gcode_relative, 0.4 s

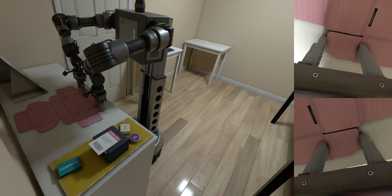R 426 -158 815, -1 5 -100, 10 -99 -5, 61. L 398 114 815, 0 -5 -100, 10 -99 5, 61. Base. Camera 639 868 1407, -53 -64 -55, -80 59 9

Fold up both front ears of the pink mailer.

T1 G91 G1 X-0.3 Y4.7 Z21.1 A0.0 B0.0 C0.0 S60.4
T2 G91 G1 X-0.1 Y-4.5 Z19.9 A0.0 B0.0 C0.0 S60.3
